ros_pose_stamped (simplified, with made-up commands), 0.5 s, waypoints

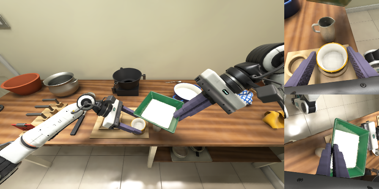R 357 -132 202, -4 61 -79, 42 73 54, 6. L 413 19 53, 0 -77 -64, -100 0 0, 77. Base. Head 0 42. Camera 154 0 489, 74 0 -67, 0 -100 0
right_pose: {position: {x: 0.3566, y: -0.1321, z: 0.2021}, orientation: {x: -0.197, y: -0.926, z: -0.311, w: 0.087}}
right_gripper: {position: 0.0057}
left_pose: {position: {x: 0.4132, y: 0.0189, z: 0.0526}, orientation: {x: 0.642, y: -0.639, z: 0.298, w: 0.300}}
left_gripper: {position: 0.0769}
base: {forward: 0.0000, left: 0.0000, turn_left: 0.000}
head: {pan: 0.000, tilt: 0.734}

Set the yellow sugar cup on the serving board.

right_pose: {position: {x: 0.3567, y: -0.1321, z: 0.2039}, orientation: {x: -0.194, y: -0.925, z: -0.315, w: 0.081}}
right_gripper: {position: 0.0004}
left_pose: {position: {x: 0.4124, y: 0.0191, z: 0.0510}, orientation: {x: 0.643, y: -0.639, z: 0.298, w: 0.300}}
left_gripper: {position: 0.0959}
head: {pan: 0.009, tilt: 0.733}
